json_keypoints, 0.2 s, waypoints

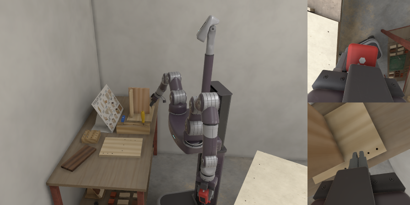R 162 -737 837, 43 -27 -86, -54 -84 0, 6. L 87 469 929, 1 1 -100, 77 -64 0, 46. Base. Camera 494 1296 1908, -15 -88 -45, -98 17 0
{"right": {"points": [110.9, -704.4, 940.7, 169.1, -725.8, 837.1, 155.2, -747.9, 837.1]}, "left": {"points": [86.0, 467.7, 1049.4, 112.1, 447.8, 929.3, 61.4, 489.7, 929.4]}, "base": [0.0, 0.0, 0.000]}

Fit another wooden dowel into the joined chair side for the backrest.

{"right": {"points": [111.6, -703.9, 932.5, 168.5, -728.2, 829.2, 157.4, -745.1, 829.1]}, "left": {"points": [85.7, 467.7, 1050.1, 108.1, 451.2, 930.1, 65.5, 487.1, 930.1]}}
